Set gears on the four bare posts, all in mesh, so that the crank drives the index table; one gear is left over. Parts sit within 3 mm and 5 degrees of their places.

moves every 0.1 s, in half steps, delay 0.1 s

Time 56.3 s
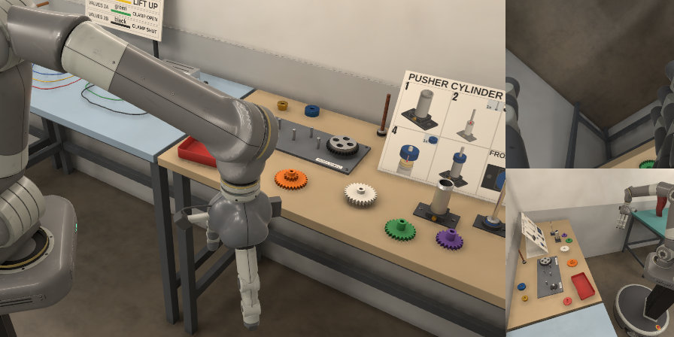C534 R496659408500600500478500597152t500408676i530590678m500590678r470590678e405567441

hold
B504500505
B514500516
B528501532
R505502505 B540502546
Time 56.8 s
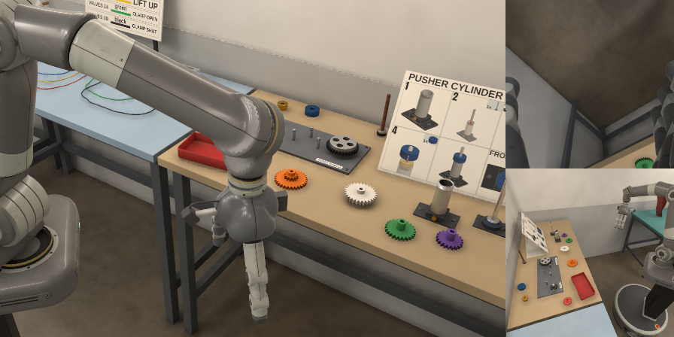C534 R501658413500600500474500597152t500408676i530590678m500590678r470590678e408567443

B549502556
B556503563
R501500503 B559504569
B559504568
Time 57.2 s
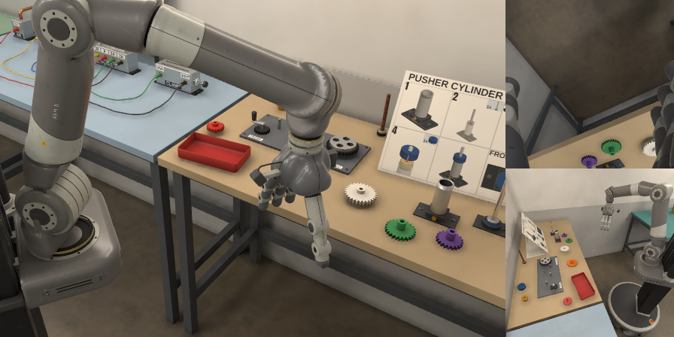C534 R527658446500600500457500590152t500408676i530590678m500590678r470590678e428567456

B555503561
B548502553
B537502543
R498498496 B525501529
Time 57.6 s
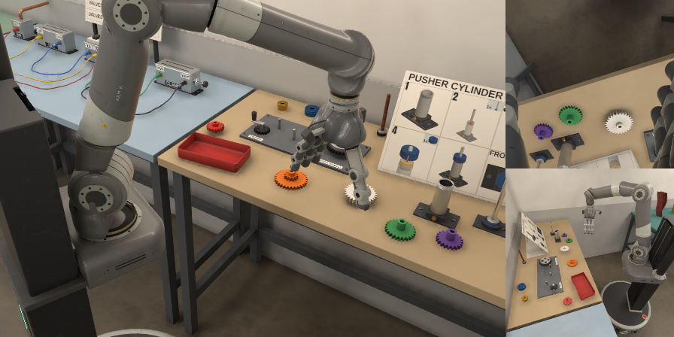C534 R546659483500600500441500581152t500408676i530590678m500590678r470590678e449567476

B512501512
R499498492
hold
hold
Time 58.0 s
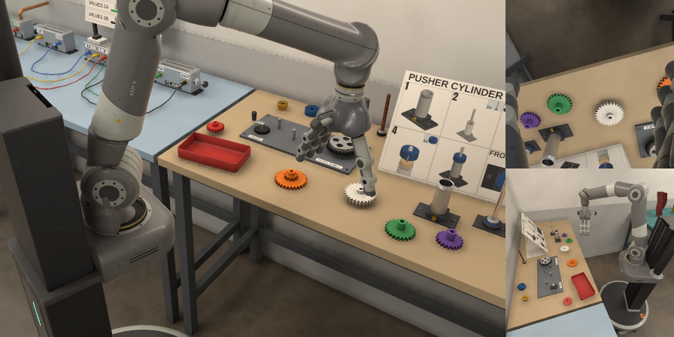C534 R549658490500600500438500579152t500408676i530590678m500590678r470590678e453567482

hold
hold
R500500500
hold
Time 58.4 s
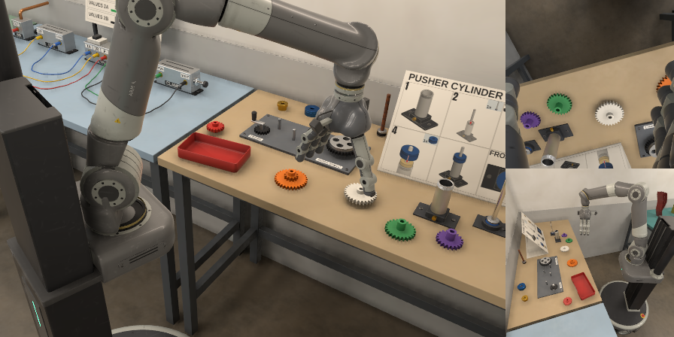C534 R549658490500600500438500579152t500408676i530590678m500590678r470590678e453567482

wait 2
B500500500
Ri500504498r500504498
Ri500515493r500515493
Ri500524487r500524487
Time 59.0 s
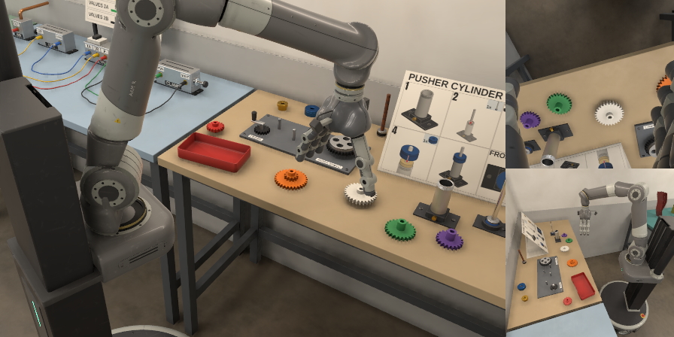C534 R549659490500600500438500579152t500408676i530591678m500590678r470591678e453567482

Ri500527483r500527483
Ri500521485r500521485
hold
hold
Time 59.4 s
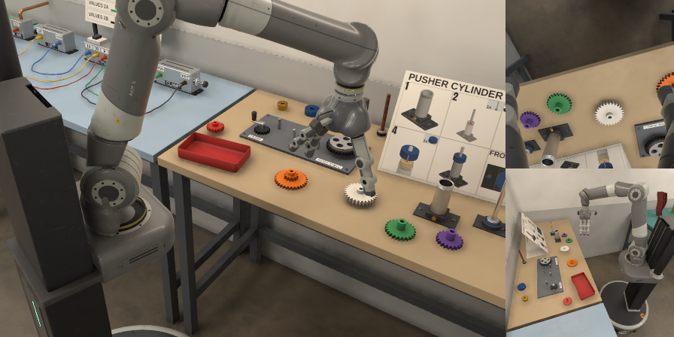C534 R549658490500600500438500579152t500407676i530619661m500590678r470619661e453567482

hold
R513512502500502500500t500503500m500498500
R527524507500506500500t500511500m500489500
R539532510500512500500t500512500m500488500
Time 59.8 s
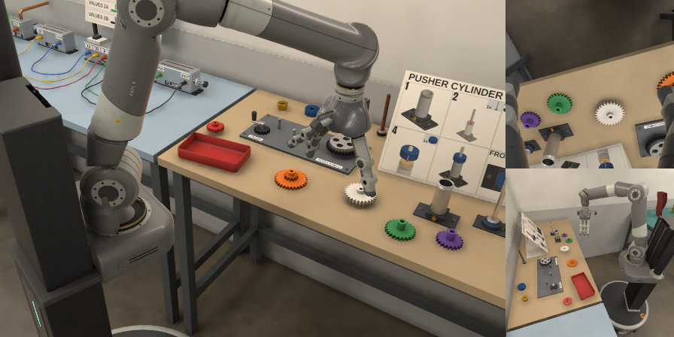C534 R550659490500600500439500579152t500408676i530624657m500590678r470624657e455567482

R544536511500518500500t500510499m500489499
R545538509501522498500t500508499m500490499
R545540509501522498500t500507500m500489500
R545538509498522499500t500507500m500488500
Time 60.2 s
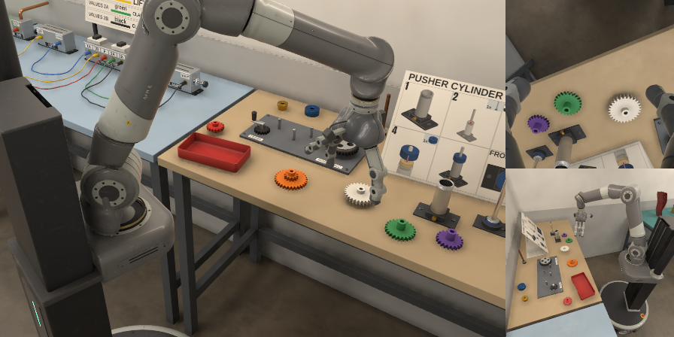C534 R560667493500600500450500586130t500421676i530624657m500574678r470624657e465571484

R544538511498522499500t500507500m500488500
R544538511501522498500t500507500m500488500
R545538509501522498500t500508500m500488500
R545538509500522497500t500508499m500488500
